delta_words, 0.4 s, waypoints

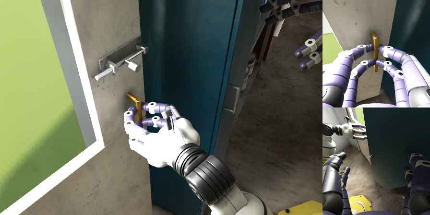R 378 527 809, -82 55 -15, -20 -3 98, 202, tips 29 -117 235, 29 116 235, -29 116 235, -29 -116 235. L -67 705 629, -52 27 81, 84 1 54, 6, tips 30 16 233, 29 -16 234, -29 -12 232, -29 12 231. Camera 1745, -1 72 69, 100 1 0

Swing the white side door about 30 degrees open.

R right 0 tipaway 0 L right 61 down 1 near 72 tipaway 4 ccw 7 tipleft 2 close 6t500475487i500545472m500533483r500472488
